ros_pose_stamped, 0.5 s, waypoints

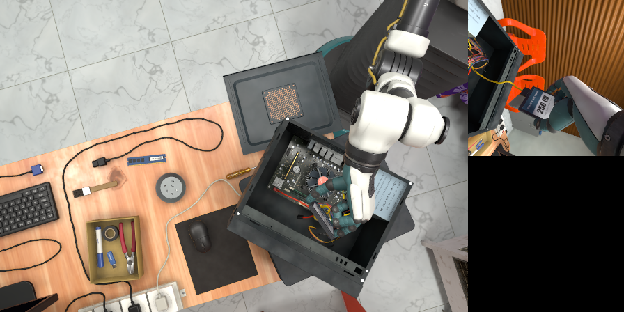R 672 -139 555, 69 -33 -64, 43 90 0, 42, tips 16 10 125, 15 89 126, 6 45 63, -10 43 56, -22 41 51. Camera 694 -323 1256, -5 -3 -100, -48 87 0
pose: {position: {x: 0.6724, y: -0.1395, z: 0.5554}, orientation: {x: 0.202, y: 0.883, z: -0.094, w: 0.413}}
gripper: {position: 0.0417}
thumb: {thumb_x: 0.0159, thumb_y: 0.0101, thumb_z: 0.1245}
index: {index_x: 0.0147, index_y: 0.0890, index_z: 0.1256}
middle: {middle_x: 0.0064, middle_y: 0.0446, middle_z: 0.0628}
ring: {ring_x: -0.0104, ring_y: 0.0430, ring_z: 0.0561}
little: {little_x: -0.0219, little_y: 0.0414, little_z: 0.0512}

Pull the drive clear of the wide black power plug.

pose: {position: {x: 0.6740, y: -0.1098, z: 0.5767}, orientation: {x: 0.136, y: 0.896, z: -0.064, w: 0.418}}
gripper: {position: 0.0266}
thumb: {thumb_x: 0.0162, thumb_y: 0.0372, thumb_z: 0.1203}
index: {index_x: 0.0166, index_y: 0.0620, index_z: 0.1235}
middle: {middle_x: 0.0064, middle_y: 0.0441, middle_z: 0.0635}
ring: {ring_x: -0.0107, ring_y: 0.0426, ring_z: 0.0555}
little: {little_x: -0.0211, little_y: 0.0405, little_z: 0.0520}
